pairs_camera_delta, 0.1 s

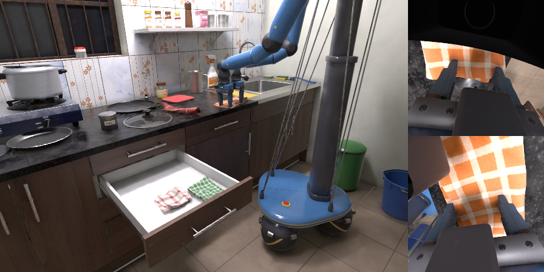R 203 -227 1532, 3 95 33, -70 -21 68, 73. L 130 -191 1448, 9 92 38, 71 21 -67, 62. Base. Camera 1182, -4 -93 -37

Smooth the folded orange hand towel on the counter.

R: position x=+4 y=+3 z=-1 rotation rx=-0.2 ry=+0.1 rz=-0.2 grip=-1 | L: position x=+3 y=+3 z=-2 rotation rx=-0.2 ry=+0.2 rz=-0.4 grip=-1 | base forward=+0 left=+0 turn_left=+0.0
